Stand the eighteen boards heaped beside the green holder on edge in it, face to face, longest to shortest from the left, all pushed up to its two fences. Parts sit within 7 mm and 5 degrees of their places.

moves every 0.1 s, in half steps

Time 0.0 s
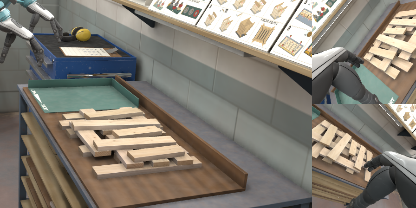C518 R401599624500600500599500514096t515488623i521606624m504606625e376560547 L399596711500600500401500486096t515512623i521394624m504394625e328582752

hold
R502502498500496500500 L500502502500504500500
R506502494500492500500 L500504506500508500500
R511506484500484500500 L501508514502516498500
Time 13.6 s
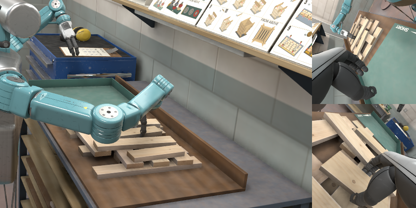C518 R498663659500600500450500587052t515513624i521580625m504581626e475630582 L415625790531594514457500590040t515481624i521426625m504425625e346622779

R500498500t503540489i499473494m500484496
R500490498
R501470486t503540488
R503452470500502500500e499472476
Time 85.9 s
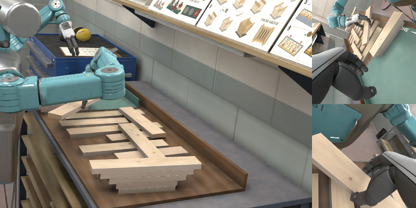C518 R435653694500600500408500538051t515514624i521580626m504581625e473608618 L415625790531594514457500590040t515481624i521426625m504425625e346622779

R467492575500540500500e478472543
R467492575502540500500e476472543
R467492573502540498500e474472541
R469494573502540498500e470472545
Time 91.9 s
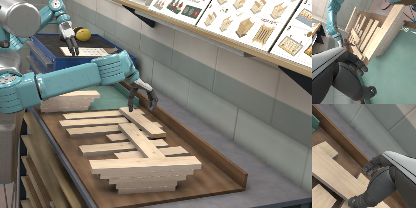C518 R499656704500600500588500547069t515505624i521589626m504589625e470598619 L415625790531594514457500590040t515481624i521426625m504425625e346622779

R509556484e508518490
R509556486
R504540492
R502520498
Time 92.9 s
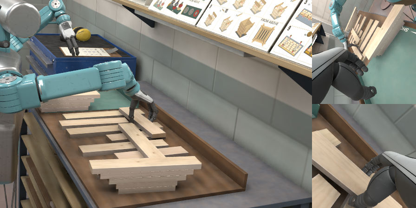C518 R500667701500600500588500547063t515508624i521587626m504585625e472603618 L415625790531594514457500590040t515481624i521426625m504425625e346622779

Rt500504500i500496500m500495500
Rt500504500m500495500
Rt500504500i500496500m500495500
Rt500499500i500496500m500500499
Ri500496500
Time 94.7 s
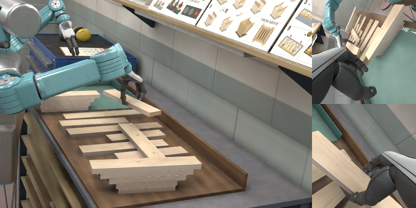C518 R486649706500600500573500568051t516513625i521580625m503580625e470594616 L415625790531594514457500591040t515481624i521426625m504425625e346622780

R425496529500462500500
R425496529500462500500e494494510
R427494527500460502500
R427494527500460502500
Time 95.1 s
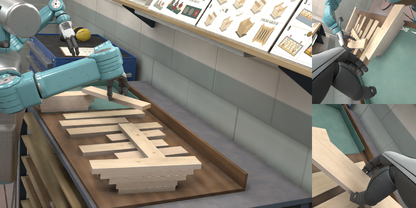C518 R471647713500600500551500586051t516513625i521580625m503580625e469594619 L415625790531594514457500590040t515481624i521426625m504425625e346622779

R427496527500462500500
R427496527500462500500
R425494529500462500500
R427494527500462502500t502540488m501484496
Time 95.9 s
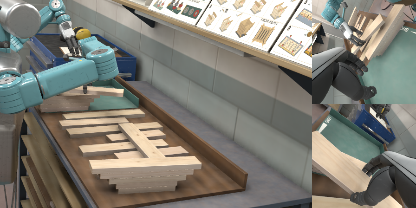C518 R439646725500600500496500600051t515513625i521580625m504580625e464597632 L415625790531594514457500590040t515481624i521426625m504425625e346622779

R427494527500462500500
R427496527500462502500
R431500527500464502500
R441518522500470500500
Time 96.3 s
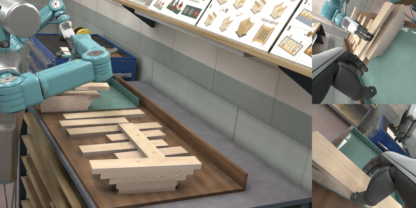C518 R424645731500600500468500595051t515513625i521580625m504580625e459602641 L415625790531594514457500590040t515481624i521426625m504425625e346622779

R455534516500476500500
R476538509
R490530504502496500500
R498514500
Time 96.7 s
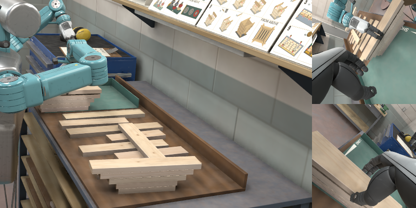C518 R417652733500600500458500591051t515513625i521580625m504580625e456607646 L415625790531594514457500590040t515481624i521426625m504425625e346622779

R500504498
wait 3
R500500500t501521496i500487498m500492498
Rt499500500i500499500m500499500
R500502500t500499500i500501500m500501500
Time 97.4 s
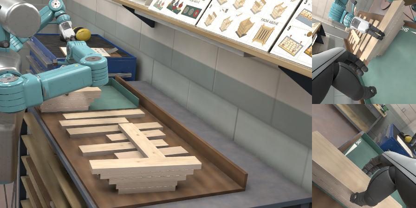C518 R417653733500600500458500591053t515512624i521580625m504581625e457607645 L415625790531594514457500590040t515481624i521426625m504425625e346622779

Rt500499500i500502500m500502500
Rt500499500i500502500m500502500
Rt500499500i500503500m500503500
Rt501492499i500508500m500508500
Rt501493500
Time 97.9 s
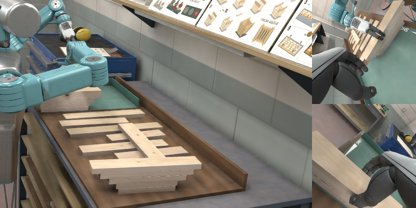C518 R417653733500600500458500591062t515508624i521585625m504585625e457607645 L415625790531594514457500590040t515481624i521426625m504425625e346622779

Rt500496500i500504500m500504500
Rm500499500
Rt500502500i500499500m500499500
hold
R500494500
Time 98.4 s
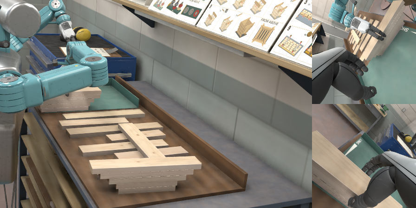C518 R417653733500600500458500591068t515505624i521589625m504589625e457607645 L415625790531594514457500590040t515481624i521426625m504425625e346622779

R500486500
R506474494500502500500e502478492
R517460485498508500500
R533464469500518500500
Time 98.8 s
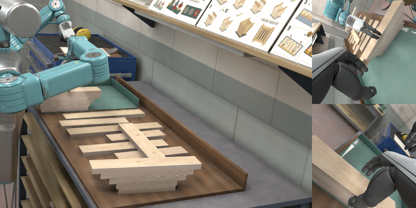C518 R420647731500600500462500592068t515505624i521588625m504589625e457603644 L415625790531594514457500591040t515481624i521426625m504425625e346622779

R548486452500526500500
R560504440500534500500
R566508436500536500500e539478427
R566508434500536500500e533476425
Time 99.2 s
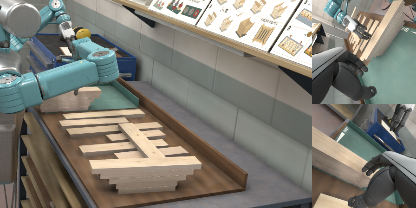C518 R433647718500600501486499599068t515505624i521588625m504589625e466598630 L415625790531594514457500591040t515481624i521426625m504425625e346622779

R566508434498538500500e529482425
R566510434498538500500e525486427
R568510434498538500500e521488427
R568510434498536500500e517492431
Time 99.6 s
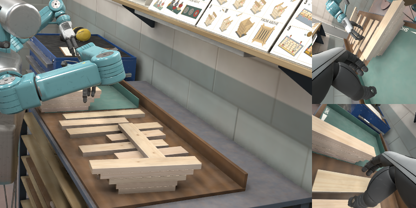C518 R447649704500600500514500599068t515505624i521588625m504589625e471595614 L415625790531594514457500591040t515481624i521426625m504425625e346622779

R566506434500536500500e513494430
R566508434500538500500e510500432
R566508434498538500500e506498434
R566510434498538500500e502498440
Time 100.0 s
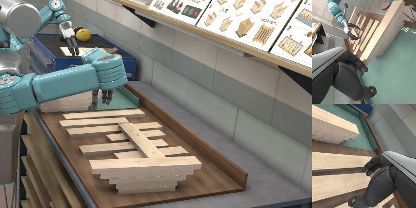C518 R461651690500600500540500592068t515505624i521588625m504589625e473595599 L415625790531594514457500591040t515481624i521426625m504425625e346622779

R566508434500536500500
R566510434500536500500
R568510434498538500500
R566508434498538500500
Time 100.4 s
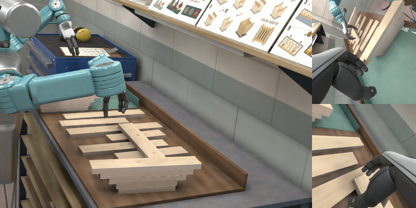C518 R476653676500600500564500577068t515505624i521588625m504589625e474597586 L415625790531594514457500591040t515481624i521426625m504425625e346622779

R566508434498538500500e494502450
R566508434498538498500e492502454
R568508434500536498500e492506456
R566508436500536500500
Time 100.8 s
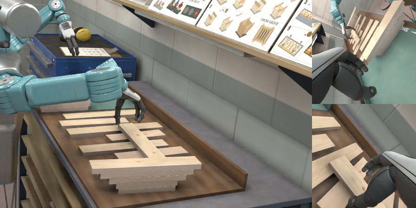C518 R490654661500600500582500557068t515505624i521588625m504589625e472598575 L415625790531594514457500591040t515481624i521426625m504425625e346622779

R562508438500536500500
R552508448498530500500
R535506465498520500500
R521502481500510500500
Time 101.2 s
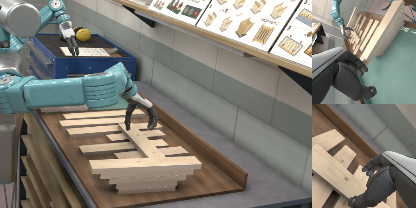C518 R499656652500600500592500540068t515505624i521588625m504589625e470600569 L415625790531594514457500590040t515481624i521426625m504425625e346622779

R508500492500504498500
hold
hold
hold
hold
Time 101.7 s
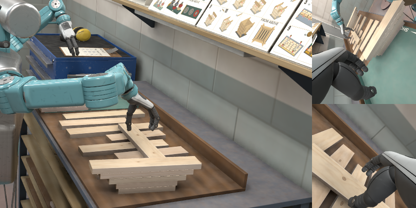C518 R500656651500600500592500539068t515505624i521588625m504589625e470601568 L415625790531594514457500590040t515481624i521426625m504425625e346622779

R507526484
R513550470
R513554470e495520476
R509544480e497512486
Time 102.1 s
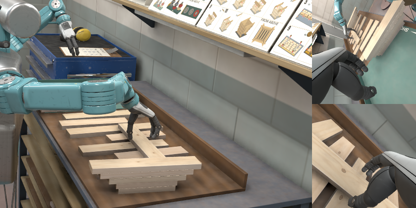C518 R502664647500600500592500539068t515505624i521588625m504589625e470604565 L415625790531594514457500591040t515481624i521426625m504425625e346622779

R504524492e500512496
Re500506496
hold
hold
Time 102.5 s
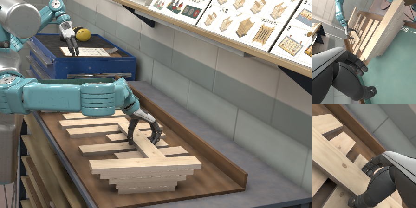C518 R503667646500600500592500539068t515505624i521588625m504589625e470606564 L415625790531594514457500590040t515481624i521426625m504425625e346622779

hold
R500502500t500505500i500494500m500495500
hold
R500502500t500505500i500495500m500495500
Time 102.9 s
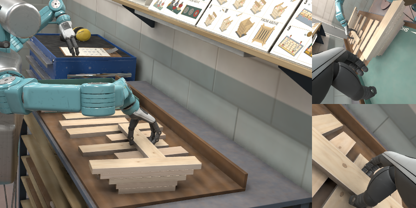C518 R503667646500600500592500539060t515509624i521583625m504584625e470606564 L415625790531594514457500590040t515481624i521426625m504425625e346622779

Rt500505500i500495500m500495500
Rt500505500i500495500m500495500
Rt500499500i500499500m500495500
Rt500507500i500496500m500498500
Rt501523497i499486498m500494498
Rt503537492i499477496m500489497
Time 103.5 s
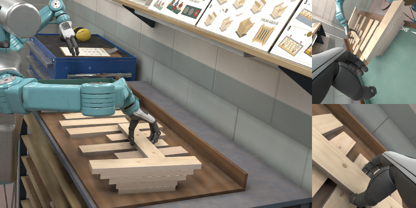C518 R503667646500600500592500539053t515512624i521580625m504580625e470606564 L415625790531594514457500591040t515481624i521426625m504425625e346622779

Rt503540490i499475495m500487497
R500496500t503540489i500473494m500485497
R500490500
R498472504500498500500
R492452510500496500500
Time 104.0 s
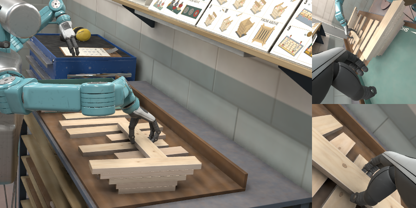C518 R502665646500600500592500540051t515513625i522579625m504580625e469605564 L415625790531594514457500590040t515481624i521426625m504425625e346622779

R475438525500488500500
R458440542500478500500
R444456558500468500500
R433476568500464502500e508478542
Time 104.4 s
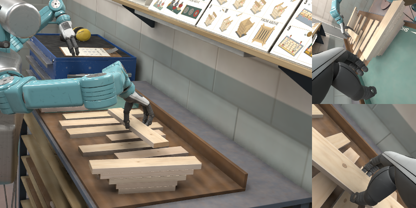C518 R494653654500600500585500553051t515513625i522579625m504580625e470600568 L415625790531594514457500590040t515481624i521426625m504425625e346622779

R429486571500462502500e510480544
R429486573500462500500e510480550
R429488571500462500500e510486554
R429486571500462500500e508484554
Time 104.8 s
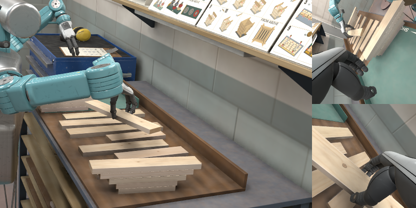C518 R479650670500600499567500574051t515513625i522579625m504580625e472596579 L415625790531594515457500590040t515481624i521426625m504425625e346622779

R429488571500462500500e506486562
R429486573502462500500e504488564
R429488571502462502500t504540488e502492566
R429486571500462502500
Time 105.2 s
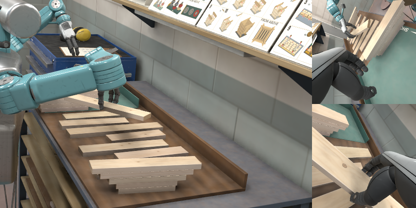C518 R464648685500600499543500590051t515513625i522579625m504580625e473593592 L415625790531594514457500590040t515481624i521426625m504425625e346622779

R429486571500462500500
R429488571502462500500
R429488571502462500500
R429486571500462500500e485500576
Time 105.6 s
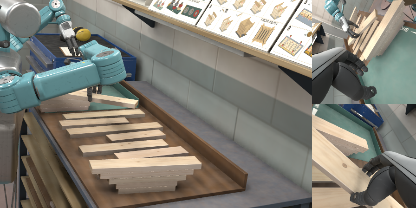C518 R449645700500600499517500599051t515513625i522579625m504580626e472593608 L415625790531594515457500590040t515481624i521426625m504425625e346622779

R429486571500462500500e479500577
R429486571502462502500e477508577
R429486571502462502500e473514579
R429488571500462500500e467516579
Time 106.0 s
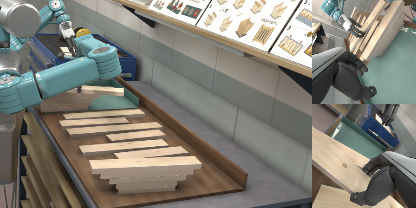C518 R434643716500600499488501599051t515513625i522579625m504580626e467594626 L415625790531594515457500590040t515481624i521426625m504425625e346622780

R429486571502462500500e459520585
R431490568502464500500e455524580
R446514556502470500500e462532567
R462538541500478500500e472534547
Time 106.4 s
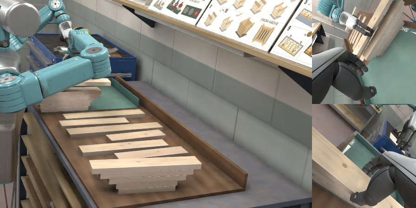C518 R420642730500600499463501593051t515513625i522579625m504580625e458600642 L415625790531594515457500590040t515481624i521426625m504425625e346622779

R479540523502488500500e487526524
R490528508
R498514500
R500504500500500500500
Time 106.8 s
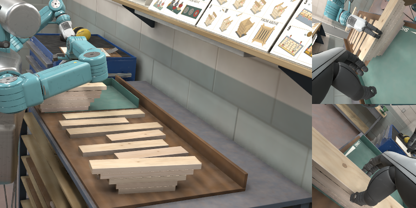C518 R417648733500600500458500591051t515513625i522579625m504580626e456604645 L415625790531594514457500591040t515481624i521426625m504425625e346622779

R502500500
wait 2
R500500500t502521497i499486498m500492499
Rt500501500i500499500m500499500
Rt500499500i500501500m500501500
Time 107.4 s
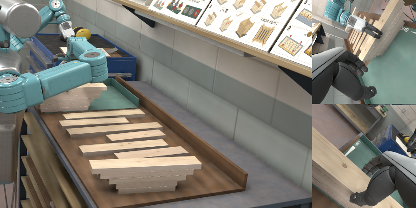C518 R417649733500600500458500591054t515511625i522580625m504581626e456604645 L415625790531594514457500590040t515481624i521426625m504425625e346622779

R500500500t500499500i500502500m500502500
Rt500499500i500502500m500502500
Rt500498500i500502500m500503500
Rt500493499i500507500m500507500
Rt500495500i500505500m500505500
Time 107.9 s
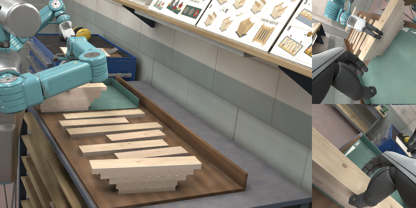C518 R417649733500600500458500591065t515506624i522586626m504587626e456604645 L415625790531594514457500590040t515481624i521426625m504425625e346622779

Rt500498500i500502500m500501500
Rt500501500
Rt500502500
hold
R500496500t500501500
R500484500
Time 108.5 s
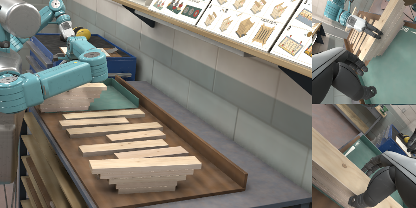C518 R417648733500600500458500591064t515507624i522586625m504586626e456604645 L415625790531594514457500590040t515481624i521426625m504425625e346622779

R508462492
R523438481e507460478
R543446464e522458457
R562484446e542488440
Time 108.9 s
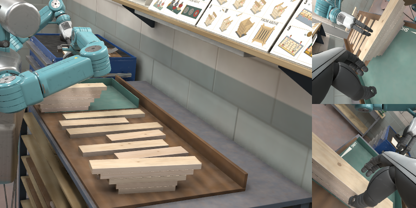C518 R424638727501600500458500591064t515507624i522586625m504586626e458597641 L415625790531594514457500590040t515481624i521426625m504425625e346621779

R576520435e557522430
R585534431e555532428
R585534431
R583534429498498500500
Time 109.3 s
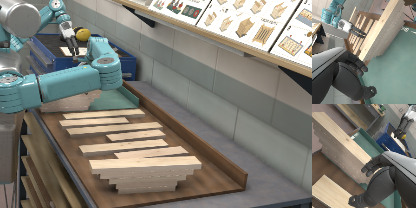C518 R441645713500600501458500591064t515507624i522586625m504586626e469603625 L415625790531594514457500591040t515481624i521426625m504425625e346622779

R583538429
R583538431e527530425
R583536431e521526425
R583534429
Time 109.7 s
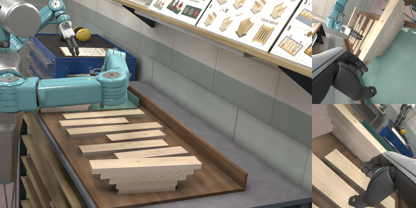C518 R459652698500600500457500590064t515507624i522586625m504586626e476610608 L415625790531594514457500591040t515481624i521426625m504425625e346622779

R583536431
R578534435
R566528444
R548520460
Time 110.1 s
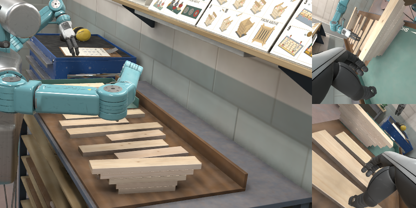C518 R474659684500600500457500590064t515507624i522586625m504586626e477617595 L415625790531594514457500591040t515481624i521426625m504425625e346622779

R527512479
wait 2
R500500500
hold
R502502500
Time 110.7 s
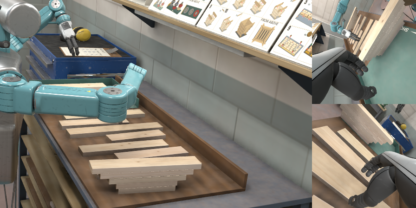C518 R476660683500600500457500590064t515507624i522586625m504586626e477618593 L415625790531594514457500590040t515481624i521426625m504425625e346622779

R510508504e500496506
R522518511
R533536517
R537550519
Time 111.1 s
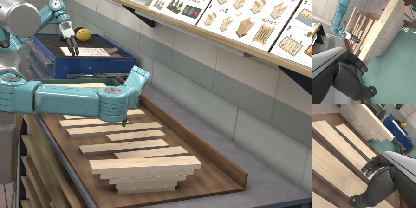C518 R481664685500600499457501590064t515507624i522586625m504586626e477619596 L415625790531594514457500590040t515481624i521426625m504425625e346622779

R528544513
R512528504
R502512500
hold
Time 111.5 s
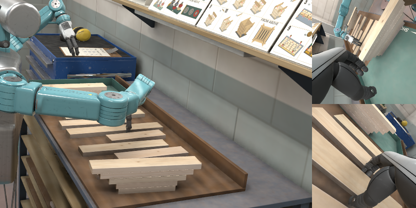C518 R484670686500600500457500590063t515507624i522586625m504585626e477623598 L415625790531594515457500591040t515481624i521426625m504425625e346622779

R500504502500500500500m500502500
hold
Rm500503500
hold
Rt500502500i499499500m500499500
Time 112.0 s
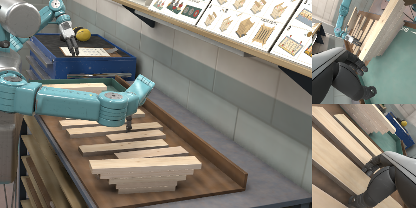C518 R484671687500600500457500590064t515507624i522586625m504585625e477623598 L415625790531594514457500590040t515481624i521426625m504425625e346622779

Rt500505500i499495500m500495500 L504498492498500498500
R500504500t500505500 L509496480494498496500
Rt500505500i500495500m500495500 L514494456488494494500
Rt500504500i500495500m500499500 L518492437482492489500
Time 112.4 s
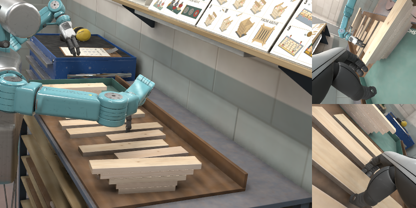C518 R484671687500600501457499590056t515511624i521582626m504582625e477624598 L418624783534593510455507589040t515481624i521426625m504425625e344622779

Rt500503500i500498500m500499500 L519492423478492487500
Rt501518498i500489499m500494499 L517494415477492485500
Rt502533493i500480496m500489497 L515494411475490483500
Rt503539490i499475495m500486497 L517494411475490483500
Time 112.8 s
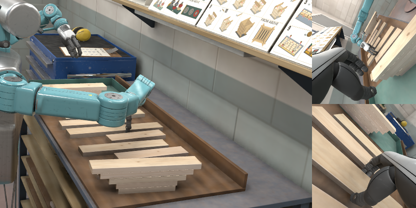C518 R484671687500600500457500590052t515513624i521580625m504581625e477624598 L421622765544590498451526583040t515481624i521426625m504425625e333621778

L525490411475490485500
Rt503539489i499474494m501484497 L533486409475490485500
R500500500 L543482410475492483500
R500494500 L551478408475492483500e524518509
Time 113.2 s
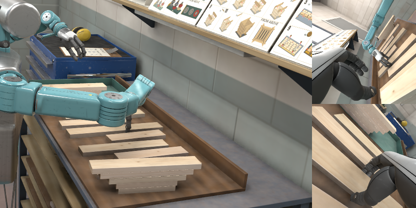C518 R484671687500600500457500590051t515514624i520580625m504580625e477624598 L429619745554583486449545573040t515481624i521426625m504425625e329619776

R496470506502500502500 L555476410475490483500e548528510
R491436514508498504500 L555474416479490485500e558534512
R481420527518494511500 L542478434482494487500
R473428539523492517500e500496512 L530484455488496492500
